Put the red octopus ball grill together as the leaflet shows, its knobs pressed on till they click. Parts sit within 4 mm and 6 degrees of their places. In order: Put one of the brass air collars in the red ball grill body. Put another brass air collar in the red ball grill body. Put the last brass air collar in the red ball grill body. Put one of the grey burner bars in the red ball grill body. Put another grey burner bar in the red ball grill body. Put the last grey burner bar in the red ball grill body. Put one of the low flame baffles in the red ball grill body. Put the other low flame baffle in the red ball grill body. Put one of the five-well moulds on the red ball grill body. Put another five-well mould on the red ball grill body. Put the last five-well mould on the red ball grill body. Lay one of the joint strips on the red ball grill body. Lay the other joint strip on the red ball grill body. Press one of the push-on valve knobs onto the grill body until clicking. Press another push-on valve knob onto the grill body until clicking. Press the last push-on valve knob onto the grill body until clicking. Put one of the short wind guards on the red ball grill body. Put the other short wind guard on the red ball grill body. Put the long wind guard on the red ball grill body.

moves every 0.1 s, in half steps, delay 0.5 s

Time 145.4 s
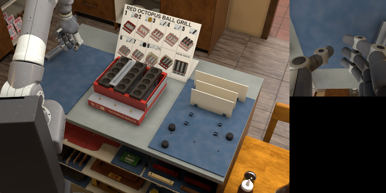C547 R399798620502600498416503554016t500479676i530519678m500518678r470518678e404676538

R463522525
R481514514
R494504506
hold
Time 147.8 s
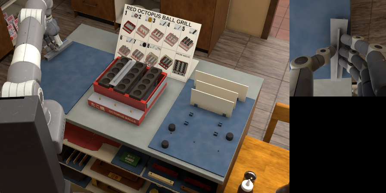C547 R370817640502600499418503557005t500484676i530514678m500512678r470513678e385714549

Rt500518492i500494497m500490497r500492496
Rt500528486i500489494m500485494r500486494
Rt500528484i500486493m500485494r500484493
Ri500485493
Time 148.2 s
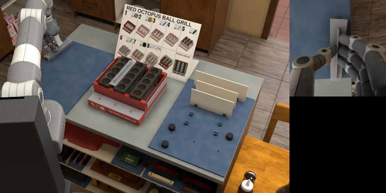C547 R370817640502600499418503557003t500485676i530510678m500512678r470510679e385714549

Rm500485493r500484493
hold
hold
R509472491
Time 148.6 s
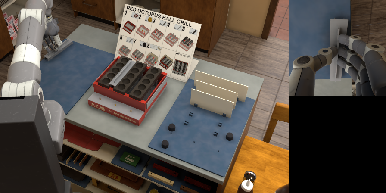C547 R370817640502600499418503557000t500488675i530510678m500509677r470509678e385714549

R524448481
R546448466502498501500
R564466451
R577472444499498502500
R585470437
R591468431498498499500
R594468429498496499500
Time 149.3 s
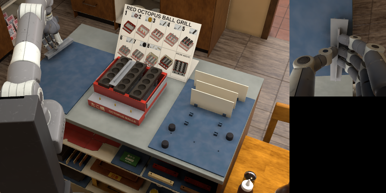C547 R374810637502600499418502557000t500489675i530510677m500509677r470509678e389699547

R594470429
R593470430498498499500e557442454
R593468430498496499500
R594468429
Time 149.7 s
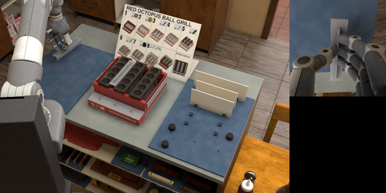C547 R389805626501600500417501556000t500489675i530510677m500509677r470509678e399684542

R594470429497498501500
R595470431498498499500
R595470431498498499500
R593468430498496499500
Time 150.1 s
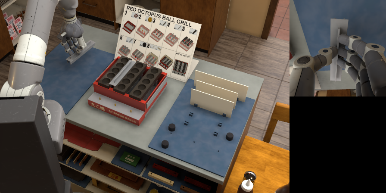C547 R410798610502600500416502554000t500489675i530510677m500509677r470509678e411668532

R593468430
R592470430498498499500
R593470430499498502500
R594470429499496502500
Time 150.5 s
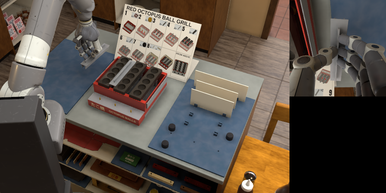C547 R432791594502600500414502552000t500489675i530510677m500509677r470509678e422658520

R592476430
R586486436498498499500
R578500442
R561516456
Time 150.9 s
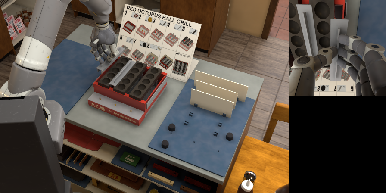C547 R453784579502600499413502550000t500489675i530510677m500509677r470509678e430650508

R542532470501498498500
R523542483
R509538491
R502518496
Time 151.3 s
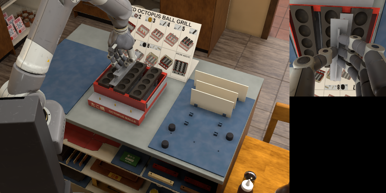C547 R473779563501600499412502547000t500489675i530510677m500509677r470509678e437647497

hold
hold
R500498500
hold
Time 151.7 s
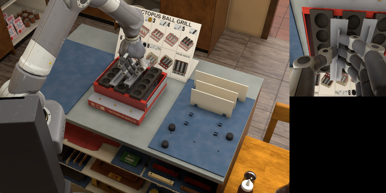C547 R483786556502600499411502546000t500489675i530510677m500509677r470509678e443649496

R501504498t500526486i500484493m500484493r500485494
R501508498501500498500
R500510500
R500510500
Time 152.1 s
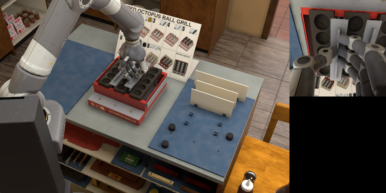C547 R484788556502600499411502546000t500489675i530510677m500509677r470509678e443650496

R500506500
hold
hold
R500506500
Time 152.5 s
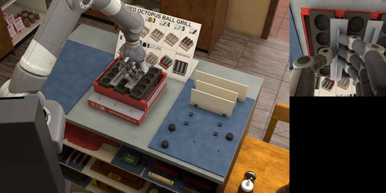C547 R484789555503600499412502547000t500488675i530509677m500509677r470509678e444651497

R500514500
R500516500
R500514500
R500508500
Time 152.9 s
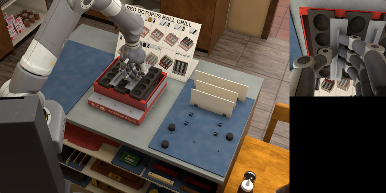C547 R484791555503600500412503547000t500488675i530509677m500509677r470509678e444651497

hold
hold
Rt500520490i500488494m500488494r500489495
Rt500507497i500496498m500496498r500496498
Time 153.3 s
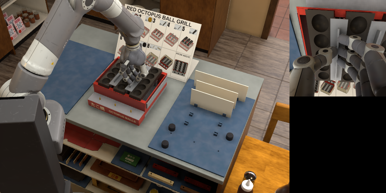C547 R484794555503600500412503547000t500488675i530509677m500509677r470509678e445653499

Rt500499500i500501500m500501500r500501500
Rt500498500i500502500m500502500r500502500
Rt500497500i500503500m500503500r500503500
Rt500496500i500504500m500504500r500504500
Rt500495500i500505500m500505500r500506500
hold
Rt500498500r500503500
hold
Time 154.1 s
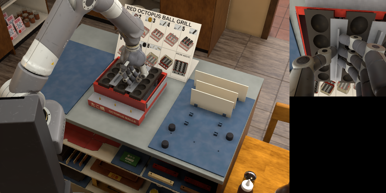C547 R484795555503600500412503546002t500486676i530511678m500511678r470511678e445653499

hold
hold
R500484500
R500468500
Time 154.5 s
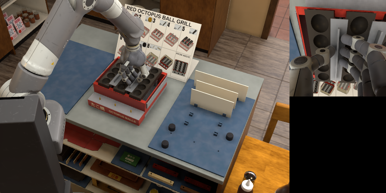C547 R484795555503600500412503546011t500482676i530516678m500516678r470516678e446653499

R498464499
R498472499
R500484500
hold
hold
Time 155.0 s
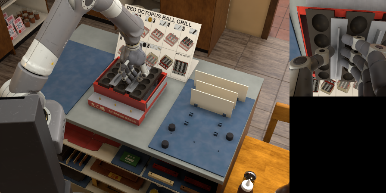C547 R484791555503600500411503546012t500481676i530517678m500516678r470517678e444651497

R500478500
R500456500
R500452500
R501462498
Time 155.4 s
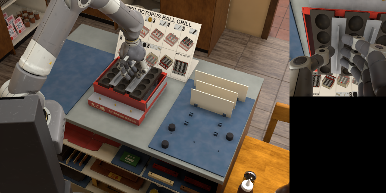C547 R484787555503600500411503546012t500481676i530517678m500516678r470517678e443649496

R502480501
R500494500
hold
hold
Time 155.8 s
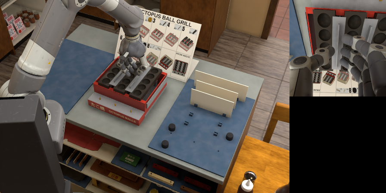C547 R484781555503600500412503547012t500481676i530517678m500516678r470517678e441647494

hold
B498500493
B493500480
R502500496 B488500465
B484501452
R502500496 B481501441
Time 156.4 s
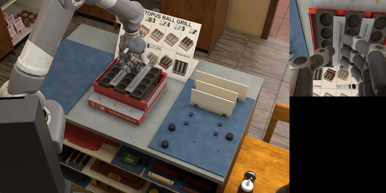C547 R484777555503600500411503546012t500481676i530517678m500516678r470517678e439645492

R502500496 B479501434
B478502430
B477502428
B477502432
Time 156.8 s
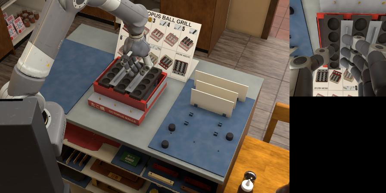C547 R493777545503600499415503553012t500481676i530517678m500516678r470517678e444645483

B479501437
B481501444
B485501454
R499500502 B489501467
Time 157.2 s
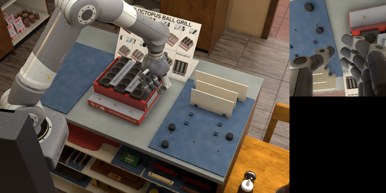C547 R510777517503600499426503567012t500481676i530517678m500516678r470517678e451645468

R500500504 B494500481
B498500492
R500500504 B503500490
B508500477
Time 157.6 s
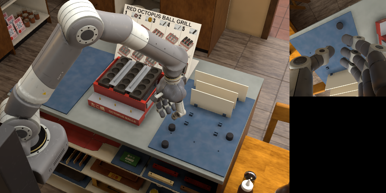C547 R523777484502600499441502581012t500481676i530517678m500516678r470517678e455645447

B513500462
B517500450
R501500498 B520499440
B522499432
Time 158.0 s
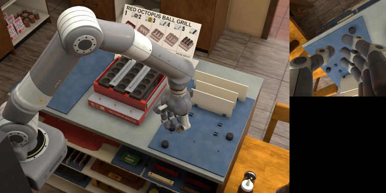C547 R527777472502600499447502585012t500481676i530517678m500516678r470517678e457645440

B523499430
R501500498 B523499430
B522499431
B520499437
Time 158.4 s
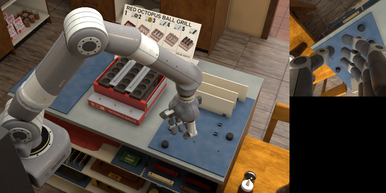C547 R536777460502600498458503591012t500481676i530517678m500516678r470517678e463645436

B517499446
R499500502 B514499457
B510500470
R498500504 B505500485
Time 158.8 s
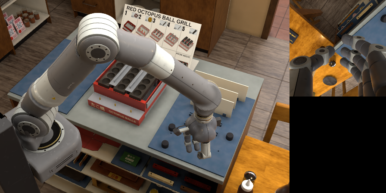C547 R548777436502600498479503598012t500481676i530517678m500516678r470517678e472645429

R498500504
hold
hold
hold
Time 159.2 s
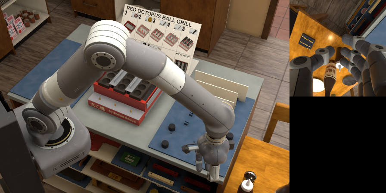C547 R553777419501600498493502600012t500481676i530517678m500516678r470517678e475645424

Rt500496502i500506502m500504502r500505502 B500500500
Rt500478507i500522505m500522506r500530506
Rt500457507i500572500m500548506r500559503
Rt500438501i500584490m500561500r500583488
